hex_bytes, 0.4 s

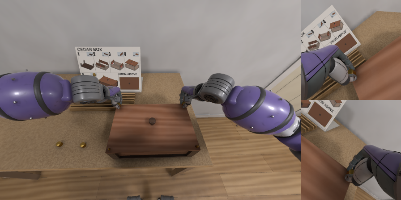R 168 395 323, 0 100 0, -11 0 99, 11, tips 16 33 124, 21 57 124, 4 60 125, -12 55 121. L -158 390 313, 0 100 0, -6 0 -100, 11, tips 15 -34 124, 20 -60 125, 3 -60 125, -13 -55 122. Base. Head 0 49. Camera 522, 0 75 66, 100 0 0

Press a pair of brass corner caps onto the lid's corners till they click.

7FD8037A8800800800FFF8008008008008008008008008008008008008008007EA800800800FF6800800800800800800800800800800800800800800800800800
